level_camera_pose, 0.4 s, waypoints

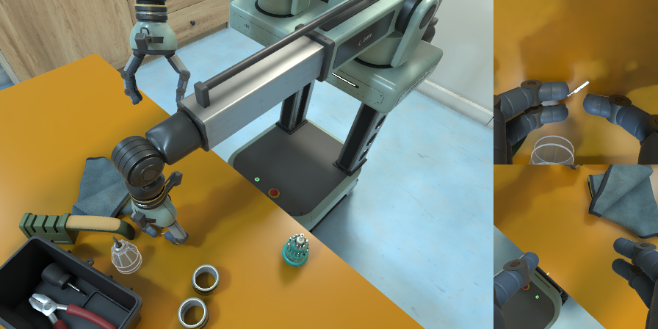R -169 447 539, 0 90 -43, -100 0 0, 74, tips 0 -46 146, 12 45 147, -12 45 147. L -147 623 305, 0 100 0, 87 0 -50, 12, tips 0 15 129, 12 -14 131, -12 -14 131. Camera 629, 4 78 63, 100 -5 0
R458612385500590457400500500074t500500500i500500500m500500500 L463656326500600500587500450012t500500500i500500500m500500500

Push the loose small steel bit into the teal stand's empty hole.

Rt500500499 L463657326500600500587500450012
